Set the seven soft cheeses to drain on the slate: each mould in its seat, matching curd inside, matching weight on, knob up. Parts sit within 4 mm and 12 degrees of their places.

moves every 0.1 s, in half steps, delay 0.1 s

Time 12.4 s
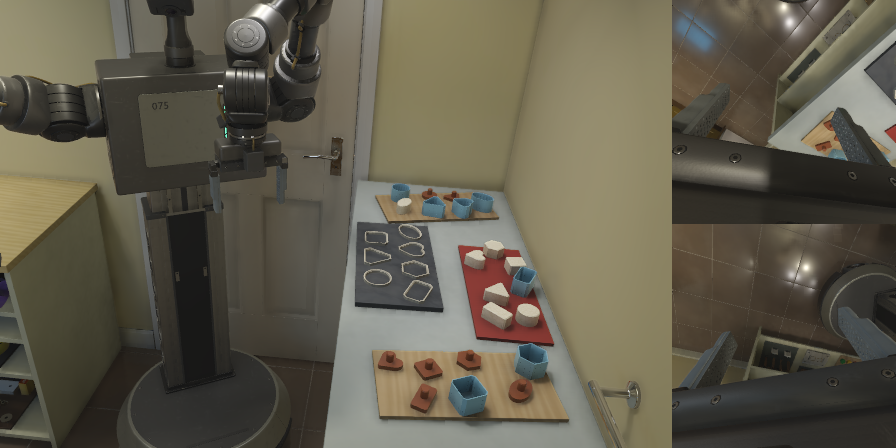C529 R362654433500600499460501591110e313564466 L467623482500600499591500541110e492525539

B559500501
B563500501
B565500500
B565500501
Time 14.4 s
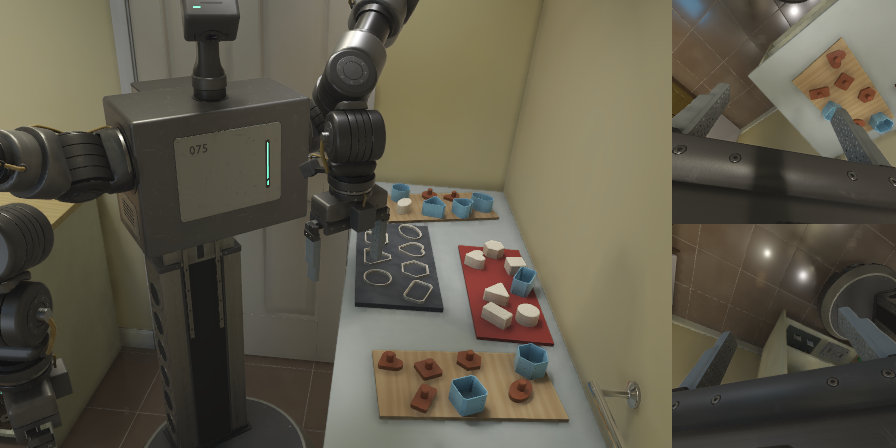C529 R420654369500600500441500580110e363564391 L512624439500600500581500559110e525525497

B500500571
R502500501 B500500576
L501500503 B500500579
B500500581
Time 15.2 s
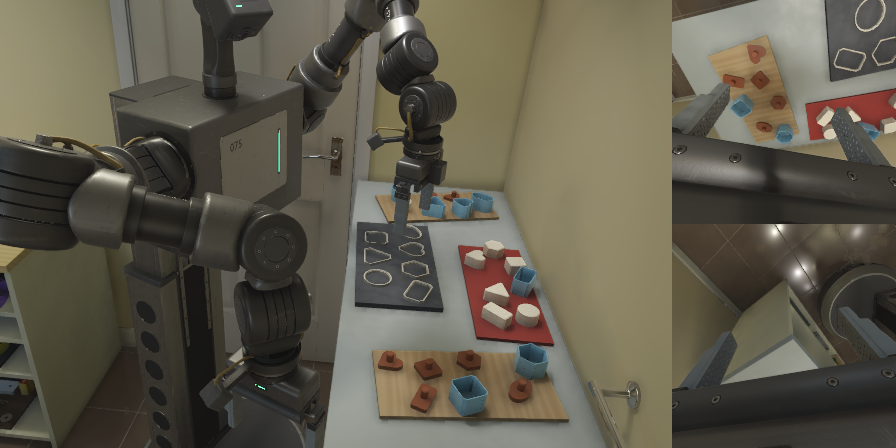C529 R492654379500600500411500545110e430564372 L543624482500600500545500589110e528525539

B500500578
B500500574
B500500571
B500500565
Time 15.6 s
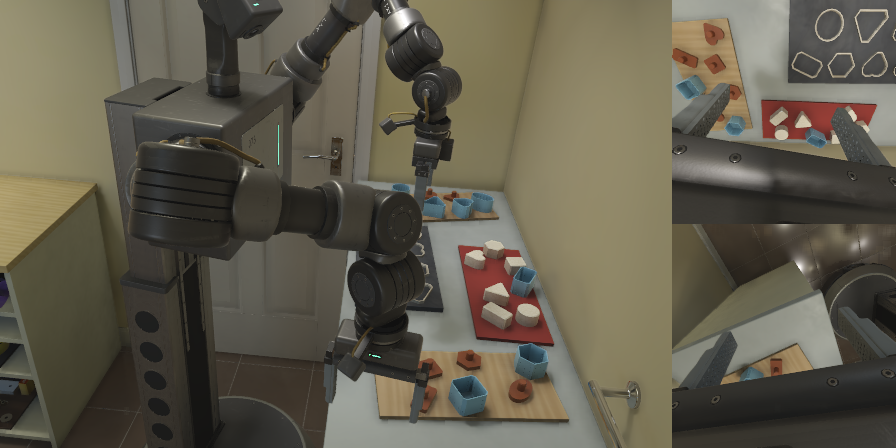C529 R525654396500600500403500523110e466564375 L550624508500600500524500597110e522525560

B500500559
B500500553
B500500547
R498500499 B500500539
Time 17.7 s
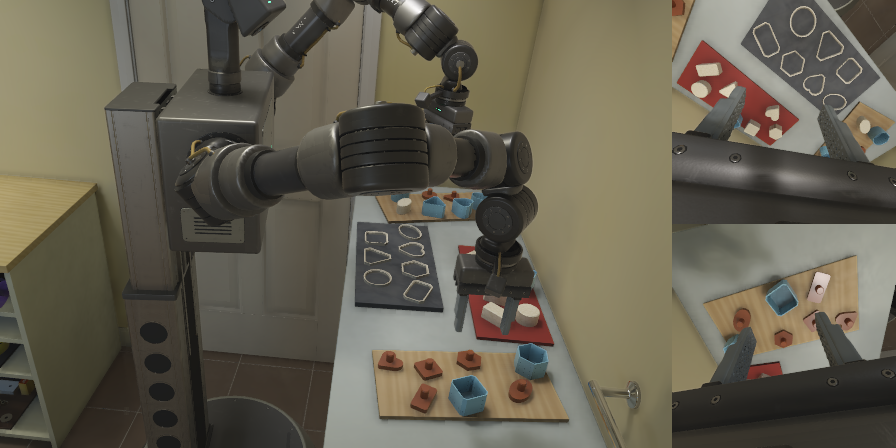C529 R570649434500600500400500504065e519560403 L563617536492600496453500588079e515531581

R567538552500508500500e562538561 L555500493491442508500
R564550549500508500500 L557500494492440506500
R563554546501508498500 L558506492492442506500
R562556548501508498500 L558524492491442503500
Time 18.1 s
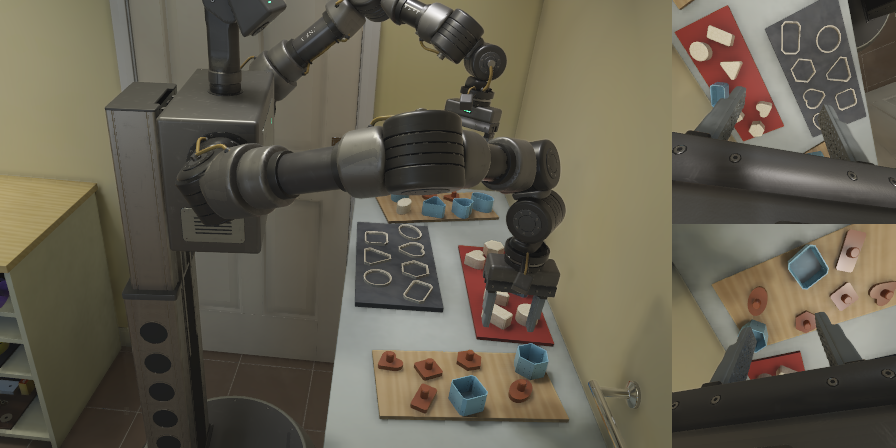C529 R585656445499600500401499511065e533567417 L575617535490599487420500559079e523539582

R561558545499508497500 L559542494491440503500
R560560547499508497500e544562569 L561564495491440503500
R557560544500506500500e539568572 L561580495489440501500
R549556537500506500500 L561588493490442499500
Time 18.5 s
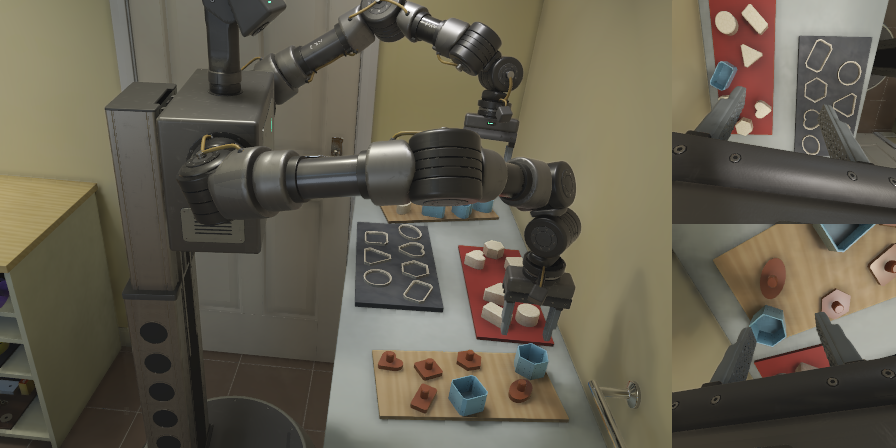C529 R598668454500600500401500516065e543578432 L587626533495597477402499520079e532550584

R541550530501506498500 L561588493488440498500
R529534520 L561586493489440496500
R515520511 L563588495489440496500
R507506504 L563588495491442495500
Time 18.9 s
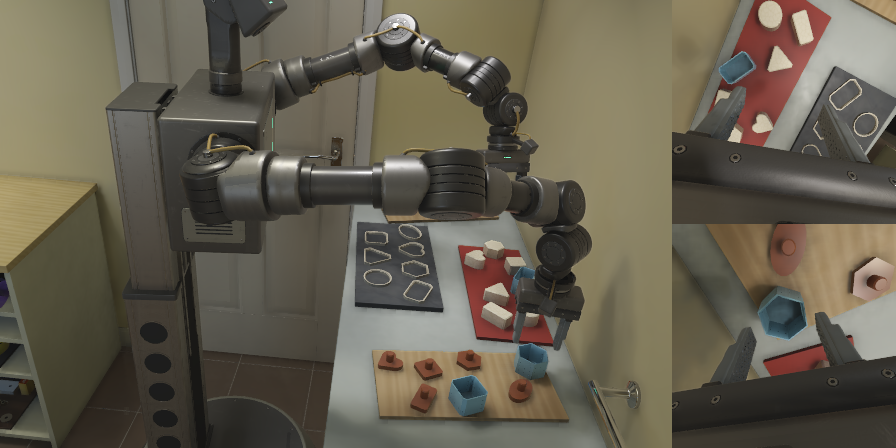C529 R606679461500600500402500520065e549590445 L601644532507595470403499476079e541567588

L563588494492442493500
L563588494492440491500
L562586497492442491500
L553580499492450491500
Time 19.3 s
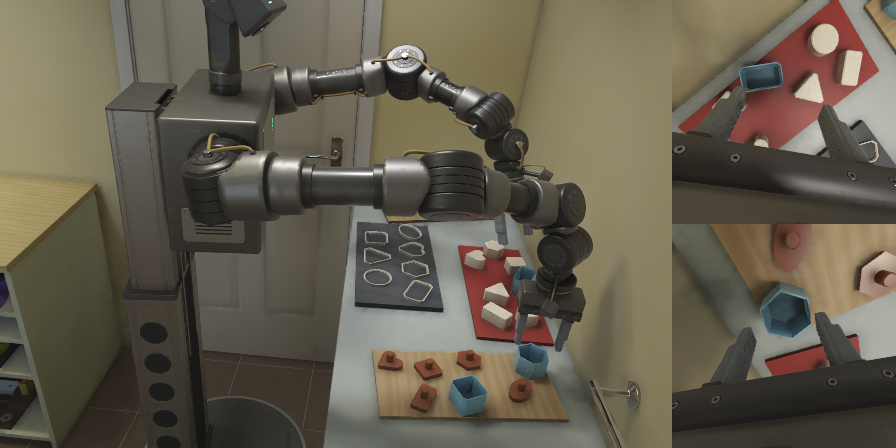C529 R607680462500600500402500520065e549591446 L612661531521593470418499442079e546584586

L543570497494462492500
L528550497497474495500
L516530497499484496500
L509510499
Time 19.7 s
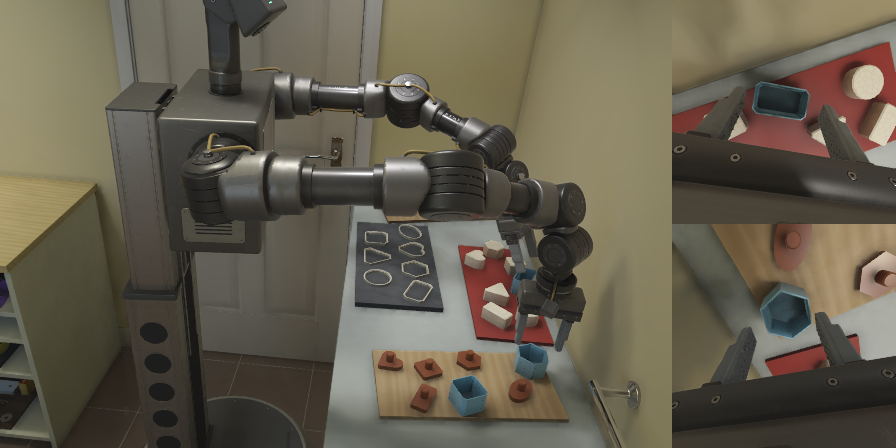C529 R607680462500600500402500520065e549591446 L623678531535590475444499417079e547598580

hold
hold
R499500502 L500500500500500500500
hold
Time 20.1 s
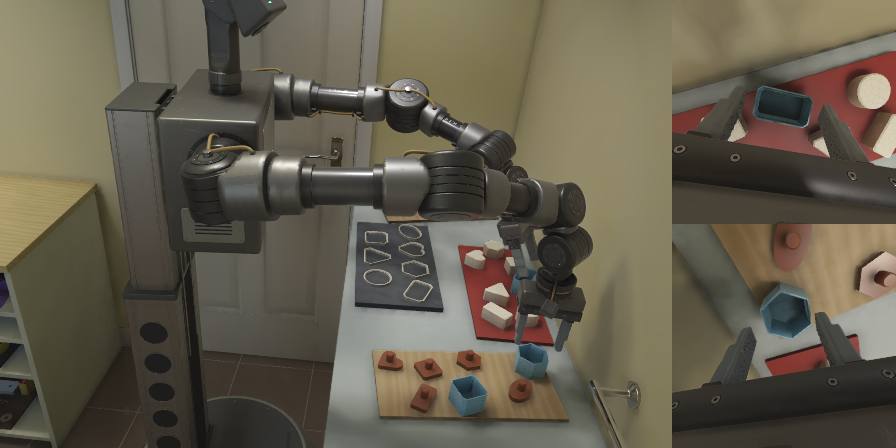C529 R607680462500600500402500520065e549591446 L624680531537590476446500416079e547600579

hold
L496504499500502500500
L493512496
L495522496501502498500
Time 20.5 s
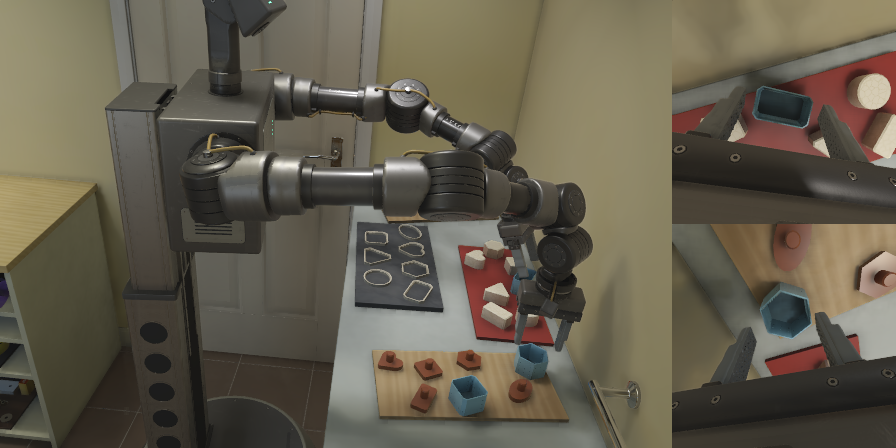C529 R607680462500600500402500520065e549591446 L624680531537590476446500416079e547600579

L499532497
L500534500
L500530500
L499518502
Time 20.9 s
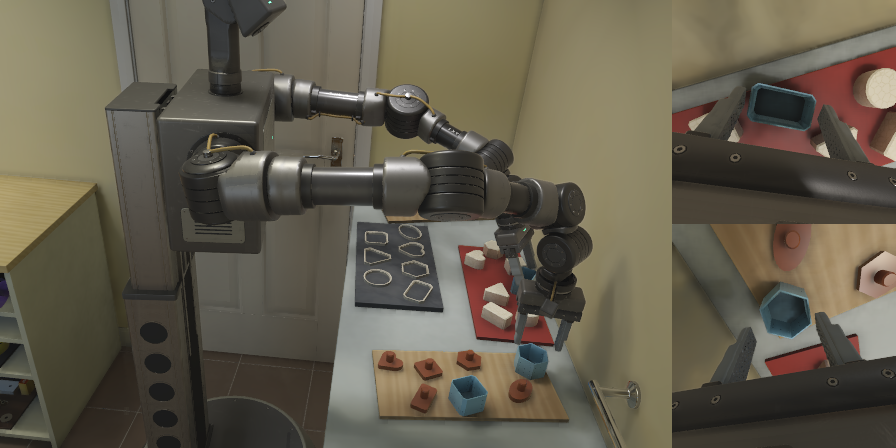C529 R607680462500600500402500520065e549591446 L623686530537590476445500416079e547604578

hold
hold
L500500500
L500500500500500500488
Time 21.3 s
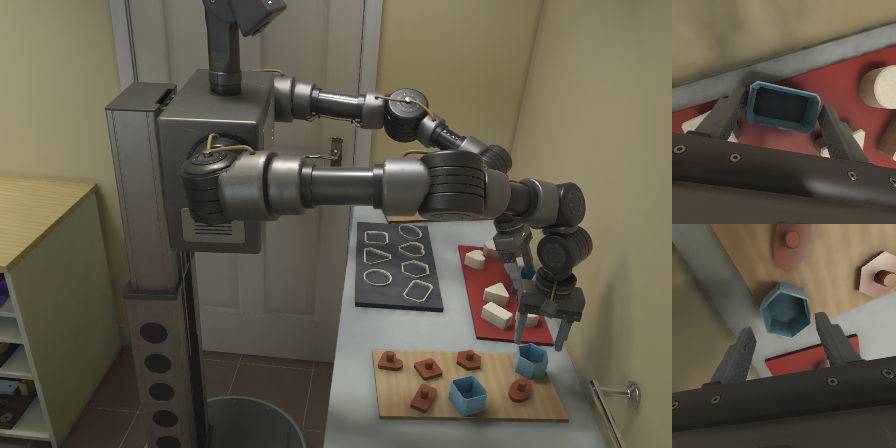C529 R607680462500600500402500520065e549591446 L623688530537590476445501416079e547605578

hold
hold
hold
L500494500
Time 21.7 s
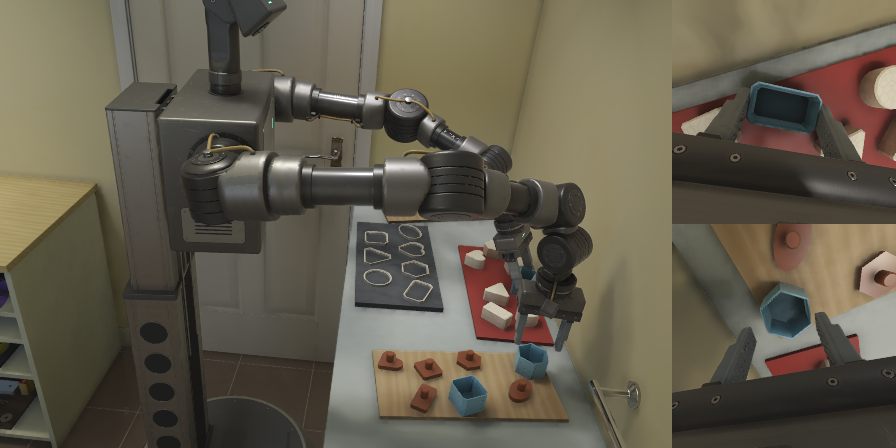C529 R607680462500600500402500520065e549591446 L623688530537590476445501416069e547605578

L500484500
L498468499
L498452499
L490448499
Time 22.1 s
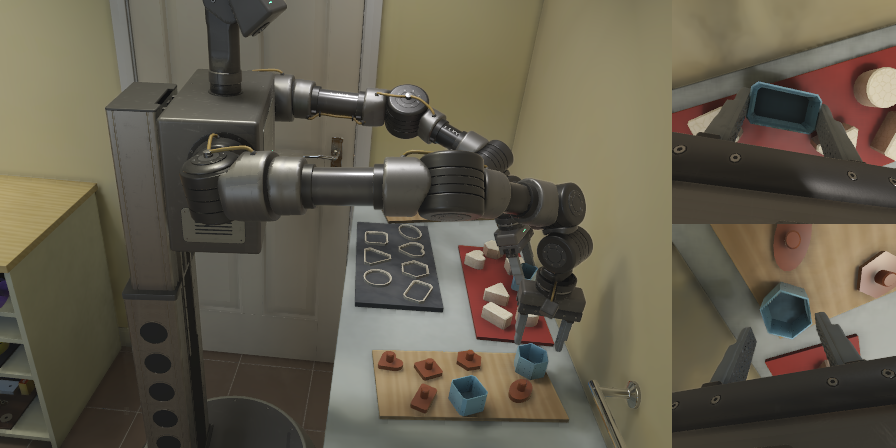C529 R607680462500600500402500520065e549591446 L623685530537590476445501416069e547603579

L476460496
L455476496499498502500
L433490493499496502500
L413498488500496500500
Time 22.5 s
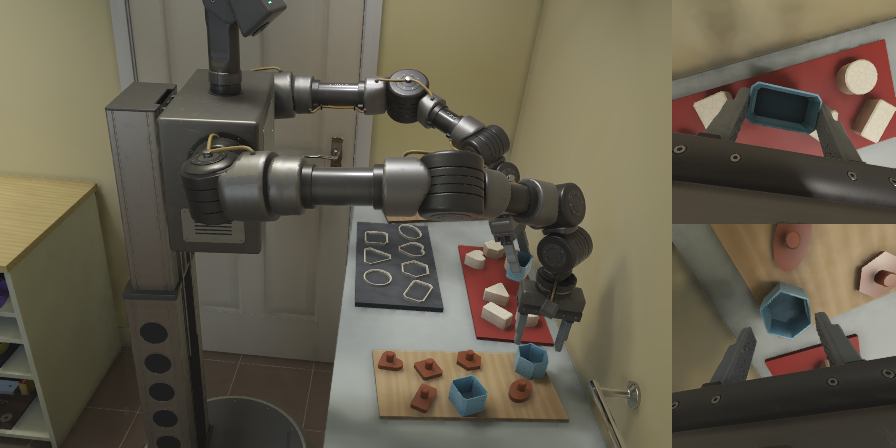C529 R607680462500600500402500520065e549591446 L617677530537590477446500416069e547595584

L401500486500496500500
L393500486500496500500e497480535
L389502484499496502500e497480522
L389504484499496502500
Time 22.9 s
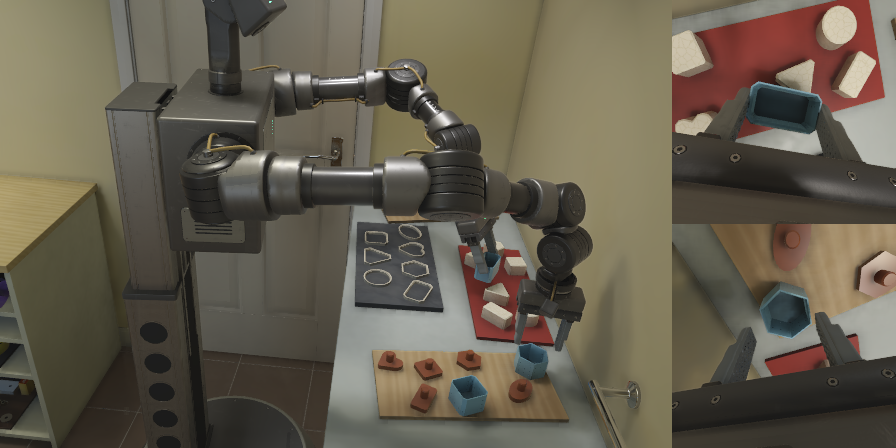C529 R607680462500600500402500520065e549591446 L596677527538590478449501414069e547591594

L389508484499496502500
L389512486502494501500
L393516486502494501500
L402514484
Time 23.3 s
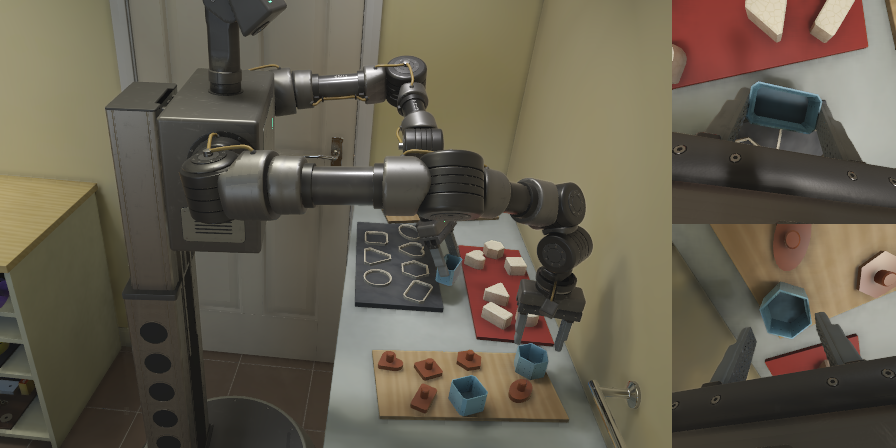C529 R607680462500600500402500520065e549591446 L573678524539590479452501412069e547589595

L416508487499498502500e499494464
L437504492499498502500
L460502495
L478500497
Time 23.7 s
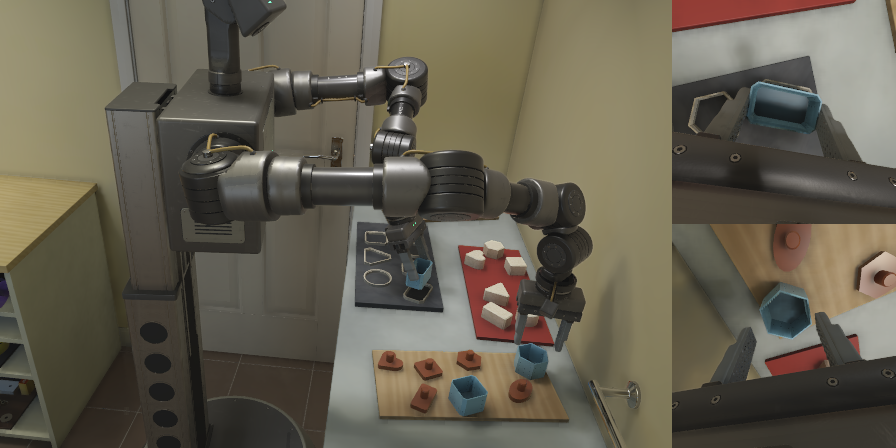C529 R607680462500600500402500520065e549591446 L557680522539590479454500411069e547589588

L492500499500498500500
hold
hold
hold
R494502498 L507502498
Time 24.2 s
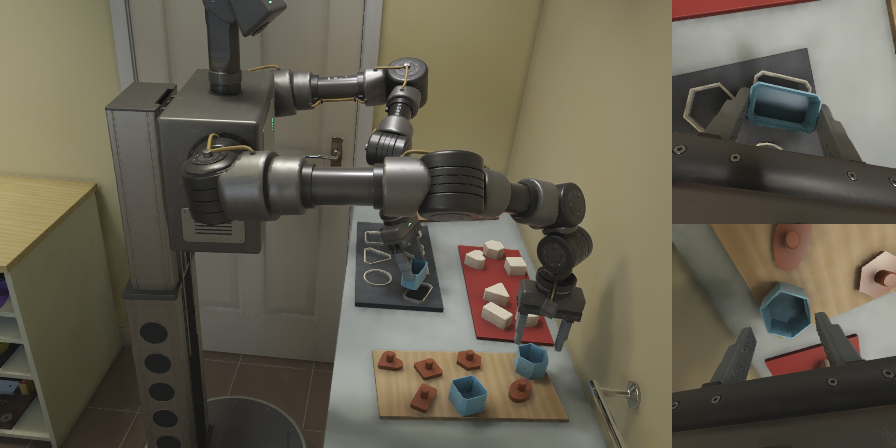C529 R607680462500600500402500520065e549591446 L555680522539590480454500411069e547589586

R493508496 L513506494
R495516496 L515506492502500501500
R498522499499500502500 L515506492
R500528500 L509514497
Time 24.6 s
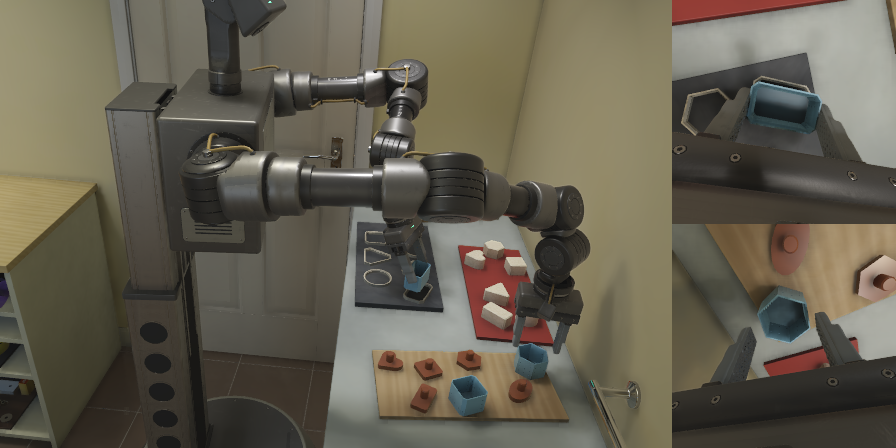C529 R606681461500600500402500520065e549591445 L557681521539590480454500411069e547590586

R499530502e506530502 L504524501
R500526500 L499528502
R498520499 L498524499
R498512499 L499516497
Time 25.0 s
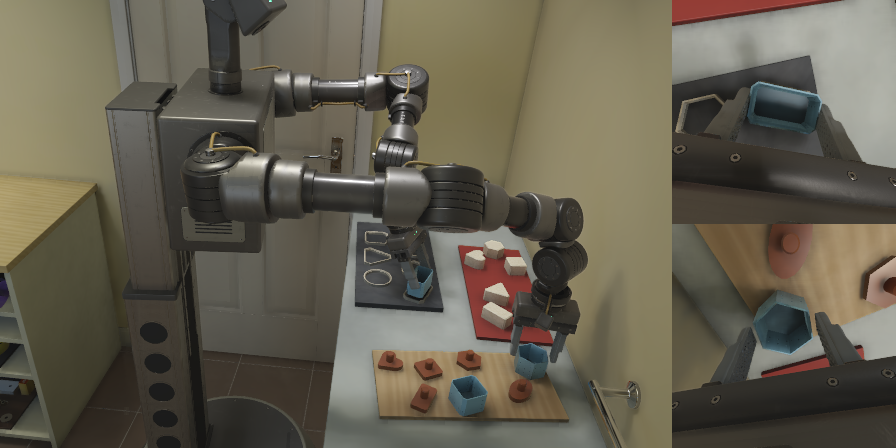C529 R606687461499600500402499520065e550597446 L559685520539590480454500411069e547593585

L500506500
R500500500
R500500500500500500488 L499500502500500500510
R500500500
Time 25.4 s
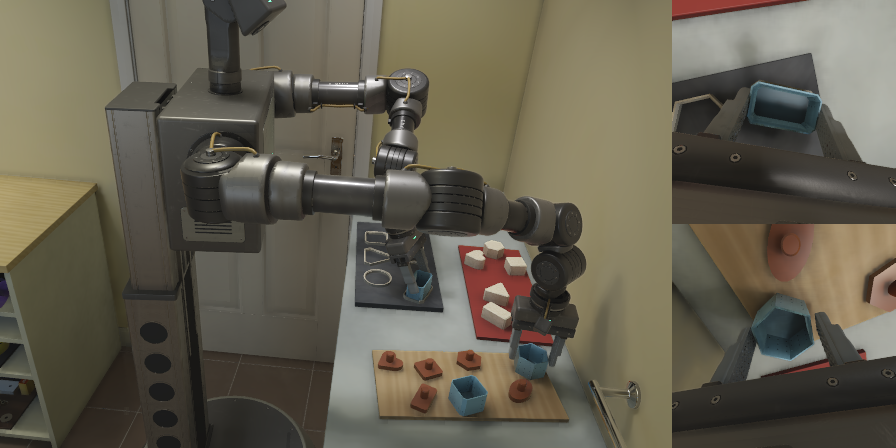C529 R606689461499600500402499520065e550598446 L559687520539590480454501411069e547595585

hold
hold
R500496500
R499488502 L500494500
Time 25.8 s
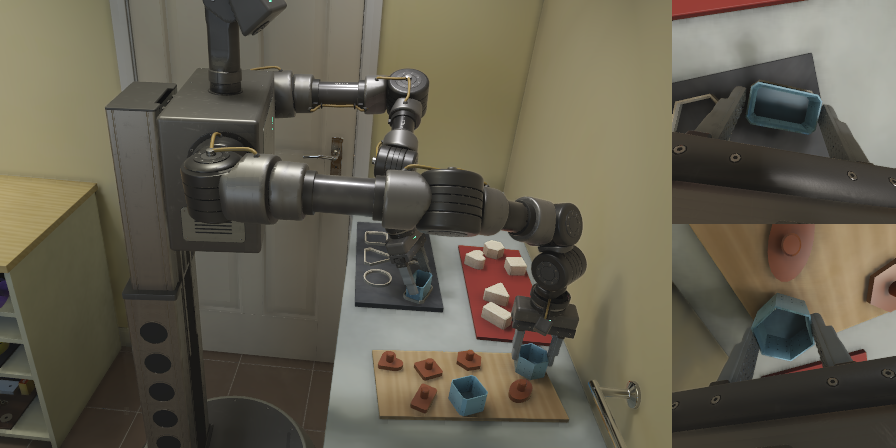C529 R606689461499600500402499520055e550598446 L559687520539590480454501411079e547595585

R496474505 L500484500
R488452517 L500472500
R481436532500498500500 L501462503499500502500
R469436555 L511464512
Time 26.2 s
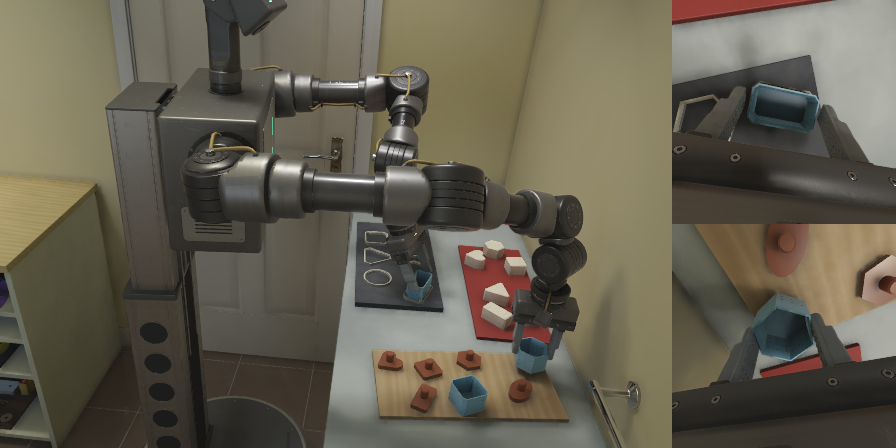C529 R605684462499600500402499520055e549594445 L559684520539590480454500411079e547593585

R459452573500496500500 L520474521501500503491
R452474587500496500500 L535486533501498503500
R447490596500494500500e499482521 L548496541501498503500
R445498598500494500500 L557502550503498505500
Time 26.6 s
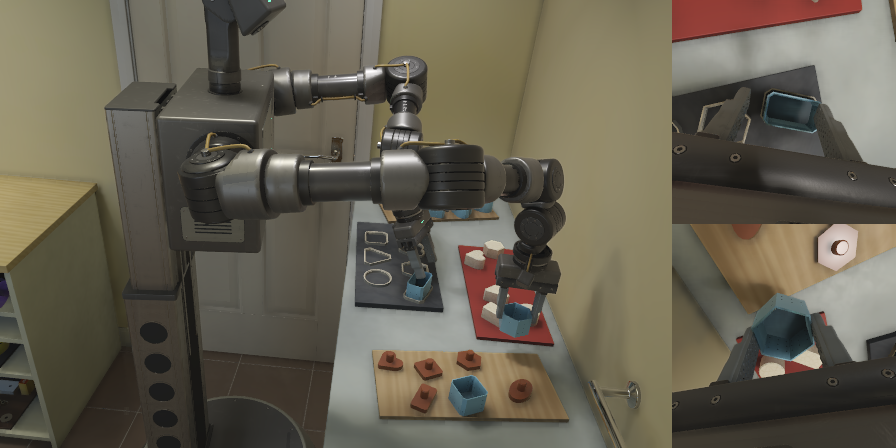C529 R599674474500600500402500518055e548586445 L562679523538591481454500411070e547588591

R444498599500494500500 L565502559503498505500
R445500598e502486551 L566500562503498505500e494496551
R444500599501496503500e500484557 L568500562503496505500
R443500597501494503500e501492561 L568498561503496505500
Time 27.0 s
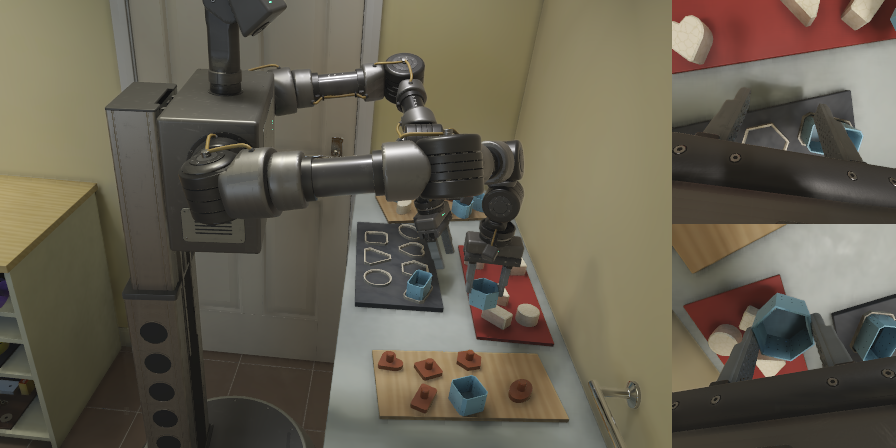C529 R587673495500600499401500514055e549584453 L574679534535592483456500410070e546589602

R443500597500494500500e500502563 L568500561503498505500
R445500598500494500500e497502566 L570502561503498505500
R445500598502494501500e494500570 L568506562503496505500
R445498598502496501500e491500573 L568508562503496505500
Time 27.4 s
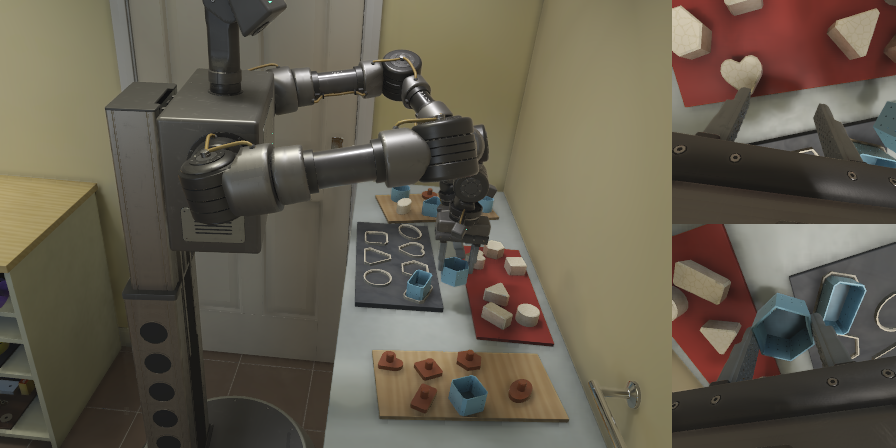C529 R574673518500600499400500510055e549583467 L591679548531594486458500409070e545589609

R446500594500496500500 L566512562503498505500
R452504581500496500500 L565512559503498505500
R462512565500496500500 L560510554503498503500
R474522546 L549504542501498503500
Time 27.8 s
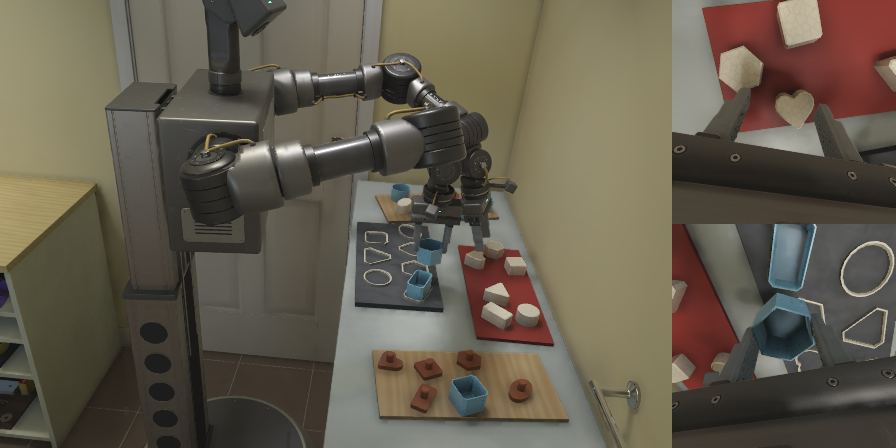C529 R563674537500600500400500507055e546584482 L605681561527596488460500409070e545592609

R482532528 L538500532501498503500
R492528512 L525498521502498501500
R497520503 L515500513
L506500506
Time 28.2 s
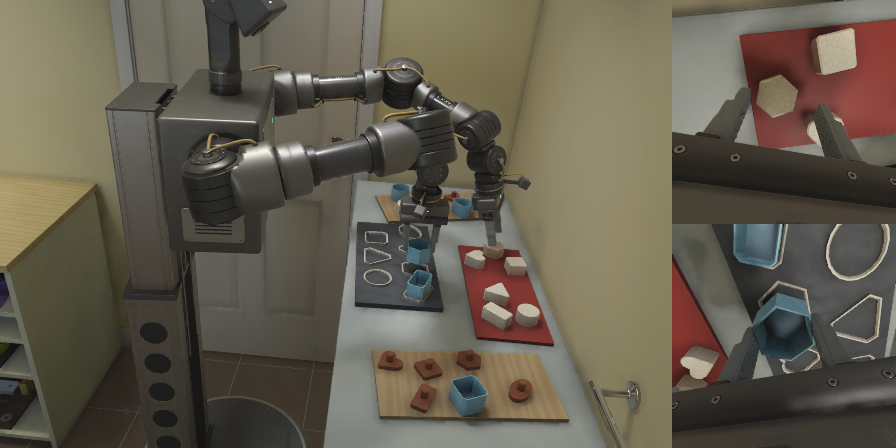C529 R559678544500600499400500506055e545588489 L613682568525596489461500408070e546594606

L502500501
hold
hold
R498504499500498500500 L500502500
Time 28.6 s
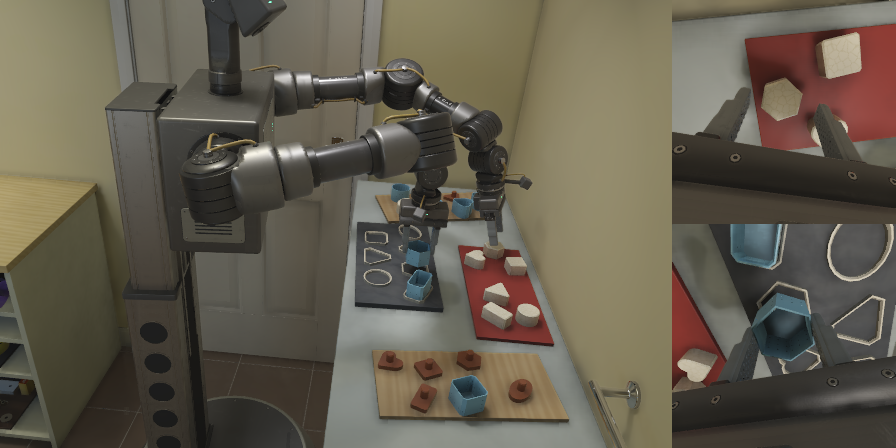C529 R559680544500600500400500506055e545589489 L614682570525596489461500408070e546594606

R498510499502496501500 L499506502
R498520499 L499512502
R499528497 L500516500
R498530499 L500522500
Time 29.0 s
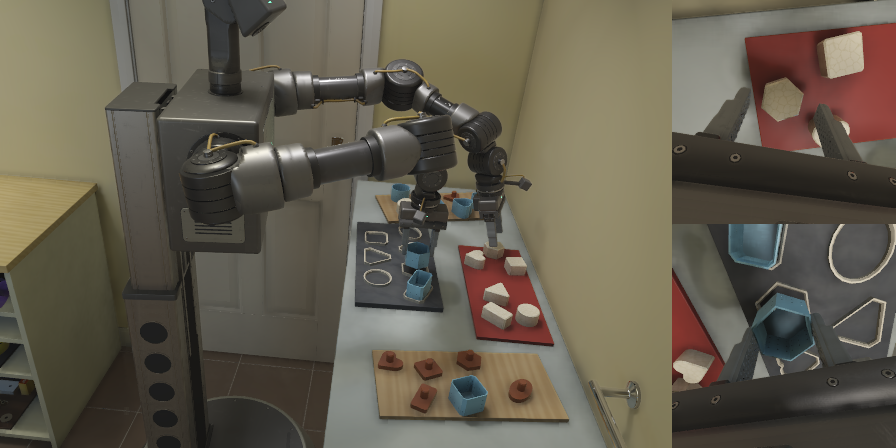C529 R559682544500600501400500504055e546590489 L614683570526596489461500408070e546595606

R500524500 L500524500
R500514500 L500520500
R500506500500500500510 L500514500499500502472
L500508500
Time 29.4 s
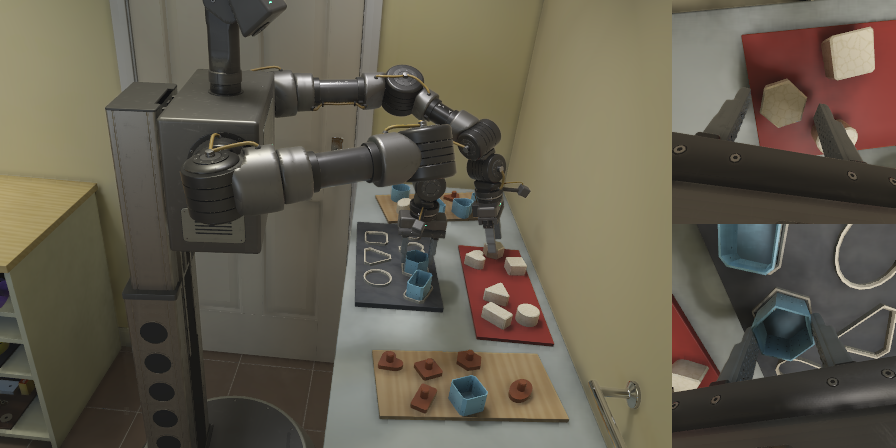C529 R559687544499600500400499504055e546594489 L614688570525596489461500408070e546598605

L498504499
hold
hold
R500500500
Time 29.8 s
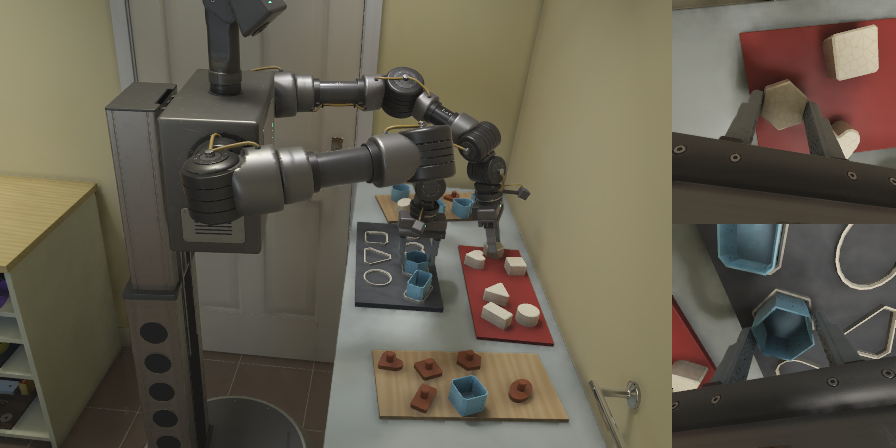C529 R559688544499600500400499504065e546594489 L614689570525596489461500408044e546599605

hold
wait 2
R500490500498500499500 L502490501501498498500
R500478500 L500478500
R503464497498498499500 L494452498
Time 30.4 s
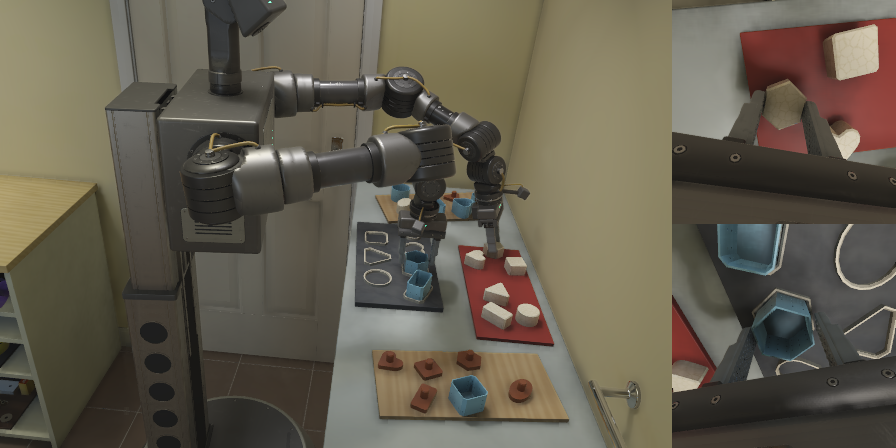C529 R559687544500600500400500504065e546594489 L614689570525596490461500408042e546599605

R508460488500494500500 L483434494500502500500
R522466471500488500500 L465426484500504500500
R535482457500480500490 L447432476500504500500
R551494441500472500500e508478456 L431450467500506500500
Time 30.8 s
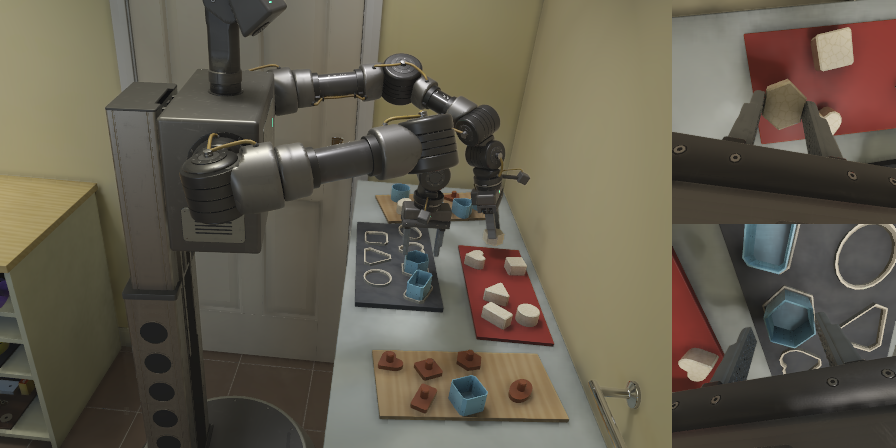C529 R561680541500600499400500499065e546589487 L611677569526596489461500408042e545590609

R563498430500466500500 L416470462500508500500
R567500425500462500500 L404488458499508502500e489474522
R568500423500462500500 L401498457499508502500
R569504420500462500500 L401504457499508502500
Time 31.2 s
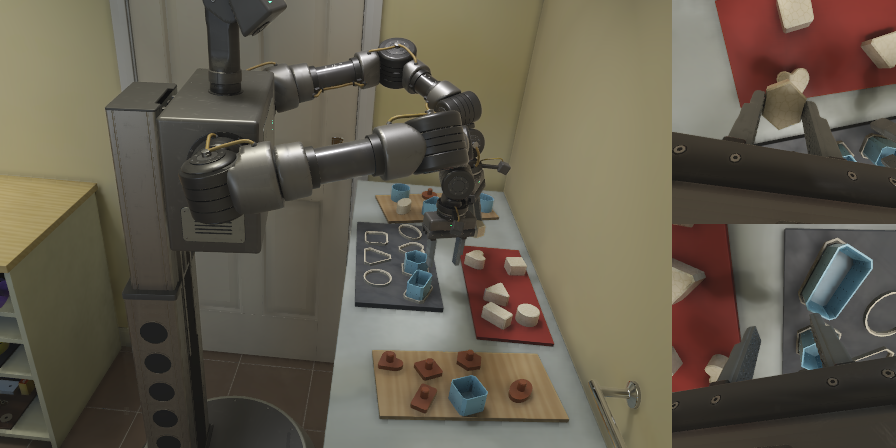C529 R572679530500600499402500480055e548585478 L596670562526596488457501410042e542582616

R566508421500462500500 L403510457500508500500
R566512423500462500500 L403514457500508500500
R566514427500462500500 L404516458499508502500
R557510437500468500500 L417510464501508503500
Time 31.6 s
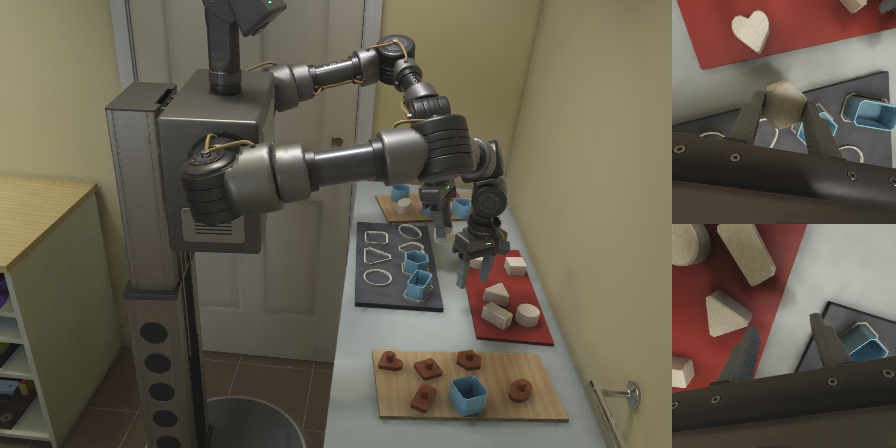C529 R588681511499600500413499450055e549585470 L573671552525596487451501413042e542581616

R544504449501474498500e505518485 L436504470501506503500e505492472
R530500466501482498500e504520487 L456502479e504490482
R517500480500490500500e503514492 L472502489500502500500
R507500492 L487500496
